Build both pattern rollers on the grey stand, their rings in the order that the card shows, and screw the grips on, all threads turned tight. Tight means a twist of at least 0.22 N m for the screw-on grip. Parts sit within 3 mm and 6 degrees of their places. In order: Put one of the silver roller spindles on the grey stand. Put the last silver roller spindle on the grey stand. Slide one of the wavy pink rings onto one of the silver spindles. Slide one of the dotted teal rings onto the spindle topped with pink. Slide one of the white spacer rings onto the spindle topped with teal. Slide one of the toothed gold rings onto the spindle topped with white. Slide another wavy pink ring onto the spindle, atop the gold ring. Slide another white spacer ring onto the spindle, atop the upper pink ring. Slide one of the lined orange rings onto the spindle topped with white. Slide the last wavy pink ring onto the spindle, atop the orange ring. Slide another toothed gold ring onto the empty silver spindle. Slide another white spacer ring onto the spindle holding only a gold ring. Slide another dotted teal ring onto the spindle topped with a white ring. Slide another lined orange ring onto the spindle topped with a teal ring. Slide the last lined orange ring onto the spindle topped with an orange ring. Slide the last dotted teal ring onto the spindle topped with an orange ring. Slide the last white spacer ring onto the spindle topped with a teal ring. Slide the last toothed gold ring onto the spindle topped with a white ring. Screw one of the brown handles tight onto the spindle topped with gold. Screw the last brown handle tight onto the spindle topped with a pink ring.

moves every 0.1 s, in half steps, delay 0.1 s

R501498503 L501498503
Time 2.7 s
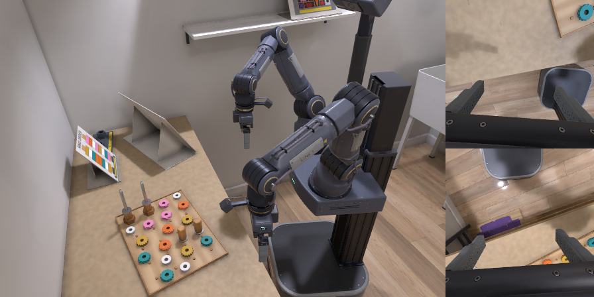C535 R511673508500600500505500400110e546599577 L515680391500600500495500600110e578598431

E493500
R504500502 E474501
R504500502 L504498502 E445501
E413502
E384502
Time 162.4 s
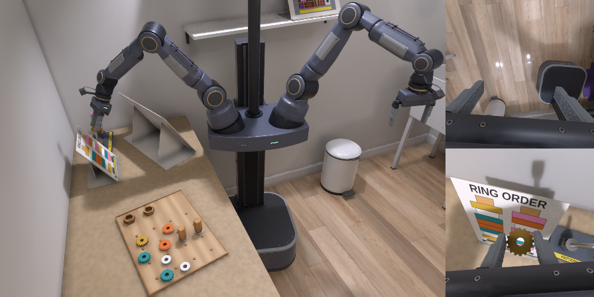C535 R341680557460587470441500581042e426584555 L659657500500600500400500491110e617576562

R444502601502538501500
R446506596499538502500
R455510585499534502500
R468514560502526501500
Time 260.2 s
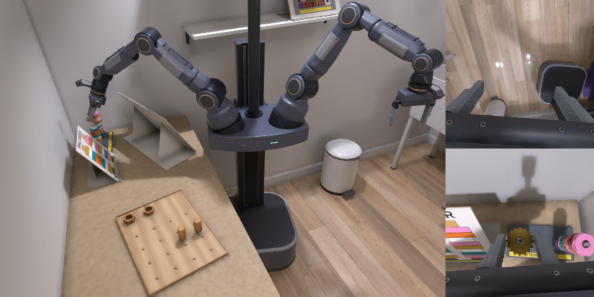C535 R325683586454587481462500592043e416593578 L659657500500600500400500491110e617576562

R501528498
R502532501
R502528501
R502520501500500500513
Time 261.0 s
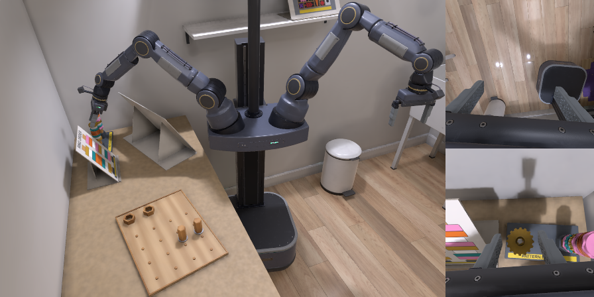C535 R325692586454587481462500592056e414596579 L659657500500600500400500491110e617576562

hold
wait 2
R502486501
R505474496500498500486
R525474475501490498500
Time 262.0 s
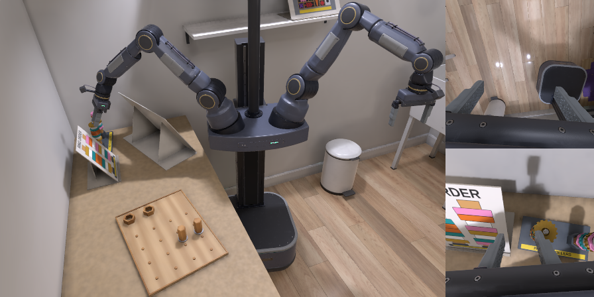C535 R335687576459588477449499586042e419590576 L659657500500600500400500491110e617576562

R559500441504478493500
R564502435504476493500
R576504425504472493500e533474486
R584504420506468494500
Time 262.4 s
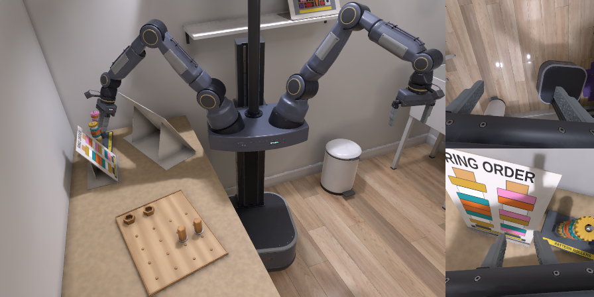C535 R348687562468591473435500576042e425584571 L659657500500600500400500491110e617576562

R584506420506468494500
R582508419506468494500
R582508419506470494500
R581508421506470494500
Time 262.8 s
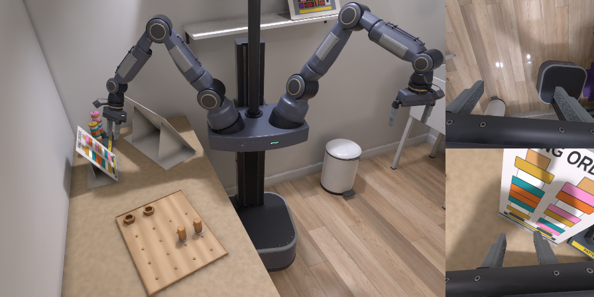C535 R366689545478593471419500559042e432579567 L659657500500600500400500491110e617576562

R583510422507468495500
R584510420507468495500
R583510422507470495500
R582510423506470497500
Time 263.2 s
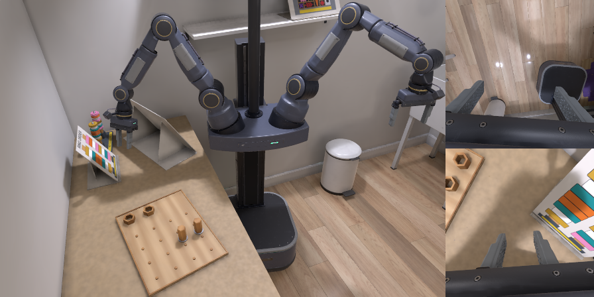C535 R383691528488595472408500539042e437576564 L659657500500600500400500491110e617576562

R580510423508468498500
R580510423508468498500
R584510420508468498500
R584510420508470498500
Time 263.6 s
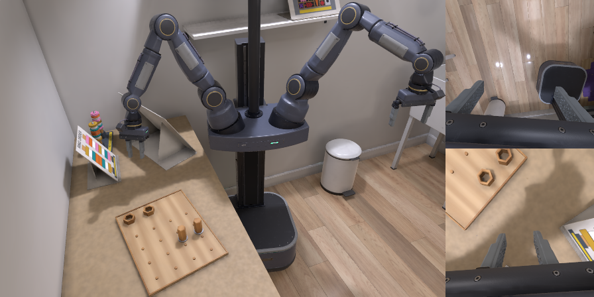C535 R400694511496597476401500517042e438576560 L659657500500600500400500491110e617576562

R580508423507470499500e480514474
R580510423507468499500
R579510424507470499500
R581510421507468499500
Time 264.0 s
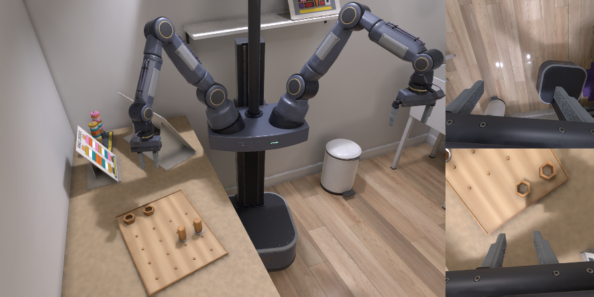C535 R417696494501598481400500494042e434578554 L659657500500600500400500491110e617576562

R579510424508470502500
R580512423508468502500
R580514423508468502500
R577518423508468502500
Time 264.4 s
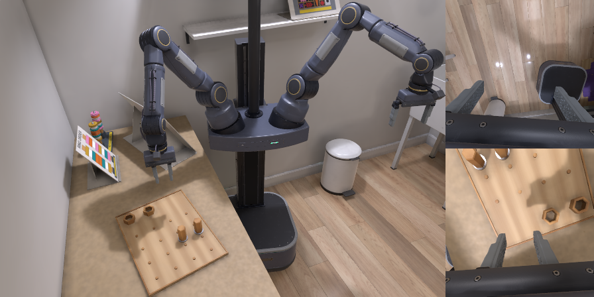C535 R434698478503599488404500472042e432583541 L659657500500600500400500491110e617576562

R576522425506470501500e500544419
R570522433505472503500e504544425
R560520443505476503500
R555520448504478502500
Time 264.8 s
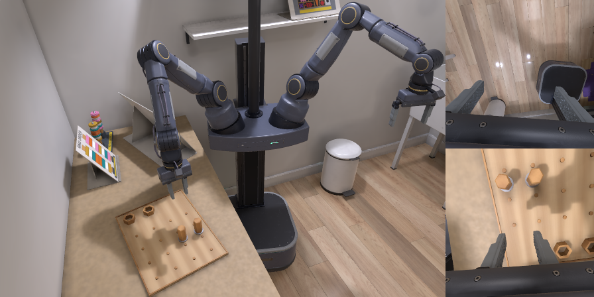C535 R449703462503600494412500452042e432592525 L659657500500600500400500491110e617576562

R552524449504478502500
R553530447504476505500
R554534445504474505500
R540532458503478504500
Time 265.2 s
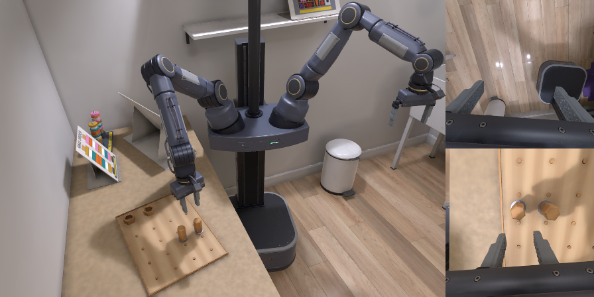C535 R461709451502600498421500438042e437600511 L659657500500600500400500491110e617576562

R523526478501484503500
R507512495
R500502500500498500500
hold
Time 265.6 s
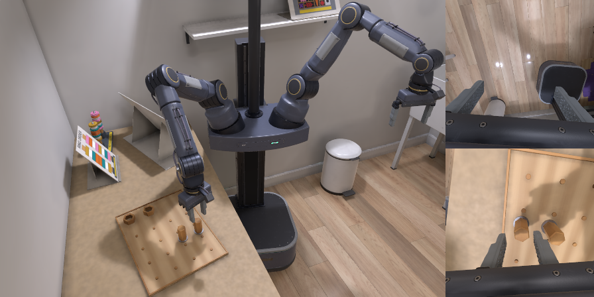C535 R465713446500600500428500431042e441606503 L659657500500600500400500491110e617576562

R499500502
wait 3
R498498504
hold
hold
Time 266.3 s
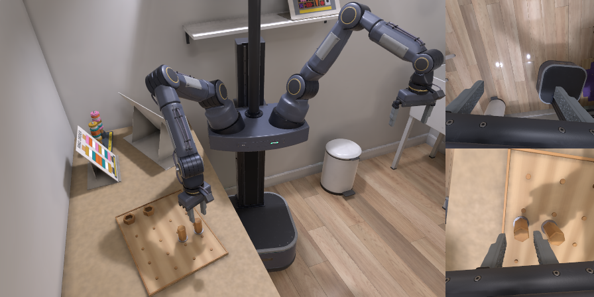C535 R465714446500600500428500431042e441607503 L659657500500600500400500491110e617576562

hold
R496512503e493514496
R494528503500498500500
R494550503
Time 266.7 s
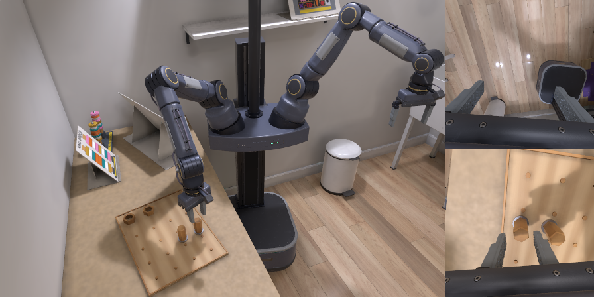C535 R464715446500600500428500431042e440607503 L659658500500600500400500491110e617576562

R494564503
R498558504
R499536502500500500460
R500518500498500499460
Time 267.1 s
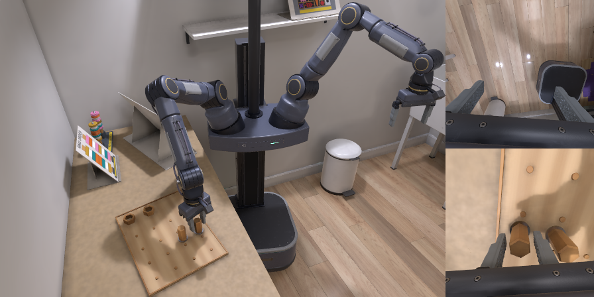C535 R464727447500600500428500430042e440614499 L659657500500600500400500491110e617576562

R499506502498500499460
R498500504500500500460
hold
hold
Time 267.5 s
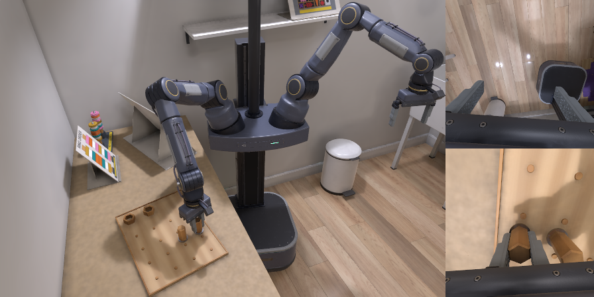C535 R464729447500600500428500430025e440616499 L659657500500600500400500491110e617576562

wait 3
R499486502
R498472504500498500500
R488462514500488500500e484476521
R473458529500478500500e470472534
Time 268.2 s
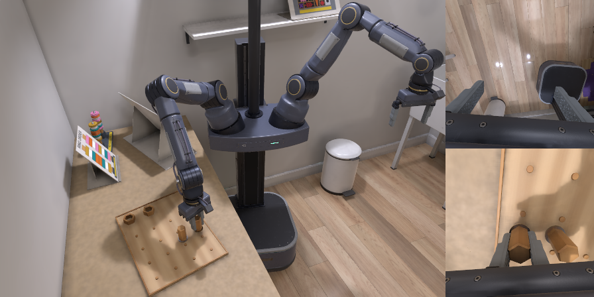C535 R463725447500600500430500429025e440614500 L659657500500600500400500491110e617576562

R455462546500468500500
R444468558500462500500
R438472565500460500500
R436476565500460500500
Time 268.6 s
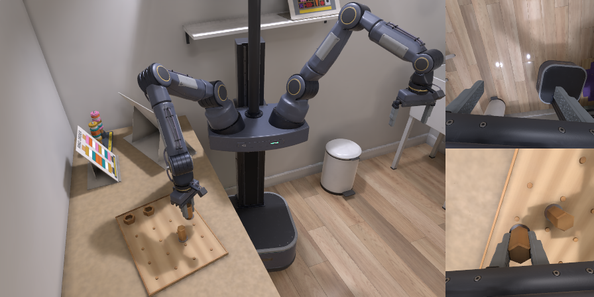C535 R454718457500600500448500414025e433607509 L659657500500600500400500491110e617576562

R432476568500460500500
R433476571500462500500e461474570
R433476571500460500500
R434478569502460501500
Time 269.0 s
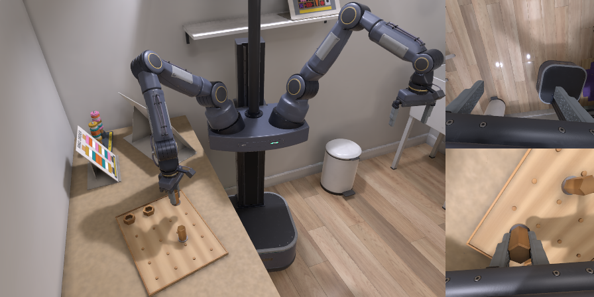C535 R440713471500600499475499403025e425600523 L659657500500600500400500491110e617576562

R435476567503460499500
R434476569501460498500
R433476571500460500500
R434476569500460500500
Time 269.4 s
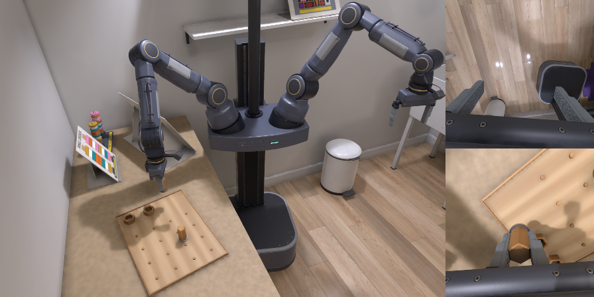C535 R426708485501600500504500400025e421594538 L659657500500600500400500491110e617576562

R434476569500460500500
R435476567500460500500e500482564
R435476567500460500500
R434476569500460500500
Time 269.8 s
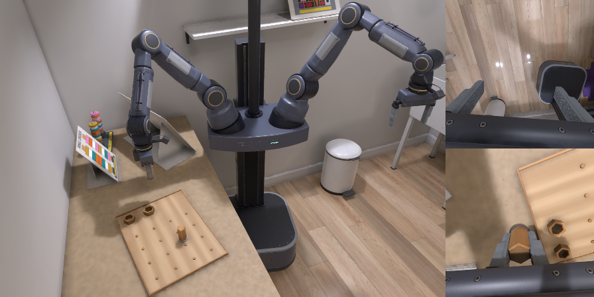C535 R412703499500600500532500405025e421589551 L659657500500600500400500491110e617576562

R434478569500460500500
R435478567502460501500
R435476567502460501500
R433476571500458500500
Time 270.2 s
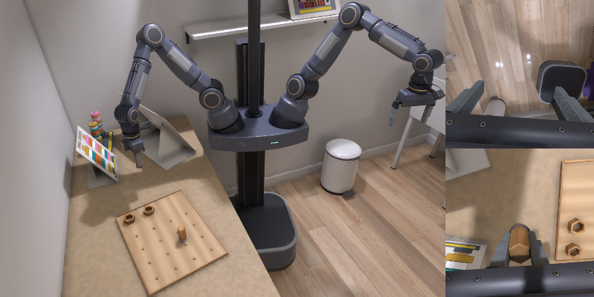C535 R398699513500600500558500418025e423585562 L659657500500600500400500491110e617576562

R433476571500458500500e505496541
R434476569500460500500
R434476569500460500500
R434478569499460502500e506498519
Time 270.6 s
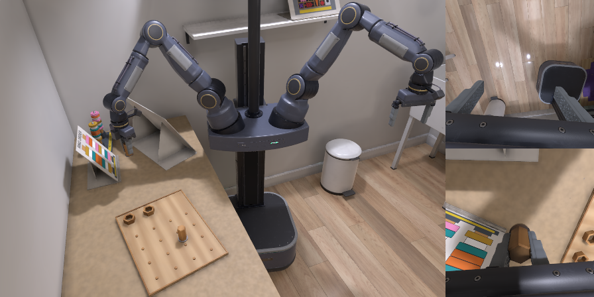C535 R384694527501600500579499439025e424584570 L659657500500600500400500491110e617576562

R435478570499460502500e506496506
R435476567500460500500e503498499
R434476569502460501500e495504502
R435478567502460501500e490508506
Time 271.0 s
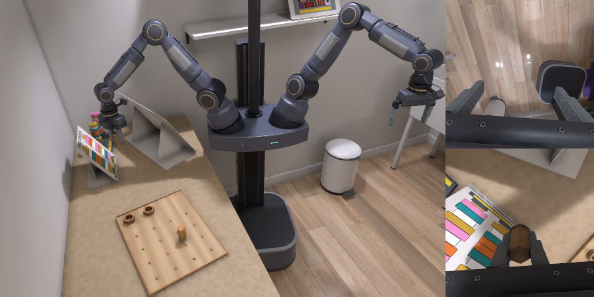C535 R370689541501600500593499463025e425584573 L659657500500600500400500491110e617576562

R434476569500460500500e486512506
R435476567500460500500e483518511
R434476569499458502500e478522511
R435478570499460502500
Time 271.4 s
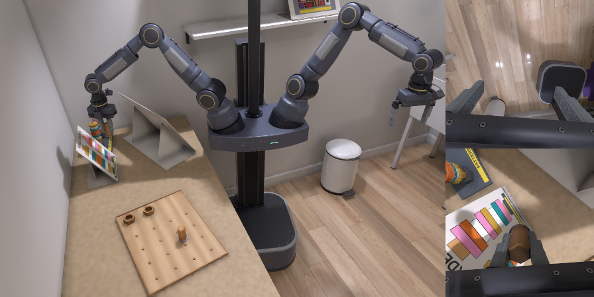C535 R356684555500600500600499492025e422587574 L659657500500600500400500491110e617576562

R435476567500460500500
R434478569502460501500
R434478569502460501500
R437480566499460502500
